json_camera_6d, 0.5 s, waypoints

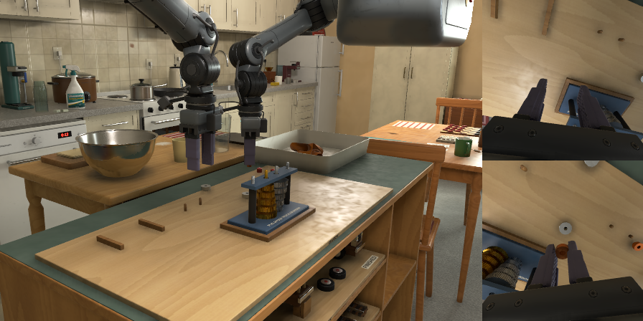R 23 -3 1219, -1 97 25, -2 -25 97, 20. L -92 4 1000, -2 97 25, 47 -22 86, 48. Base. Camera 425, 1 -97 -25
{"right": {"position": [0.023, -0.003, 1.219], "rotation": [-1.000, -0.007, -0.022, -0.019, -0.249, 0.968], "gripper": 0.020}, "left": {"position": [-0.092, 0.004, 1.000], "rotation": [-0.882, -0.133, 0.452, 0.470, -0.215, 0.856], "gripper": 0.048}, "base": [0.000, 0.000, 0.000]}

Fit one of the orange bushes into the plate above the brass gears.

{"right": {"position": [0.056, -0.010, 1.099], "rotation": [-0.936, 0.074, -0.344, -0.352, -0.237, 0.906], "gripper": 0.010}, "left": {"position": [-0.128, 0.004, 0.987], "rotation": [-0.993, -0.040, 0.114, 0.120, -0.241, 0.963], "gripper": 0.048}, "base": [0.000, 0.000, 0.000]}
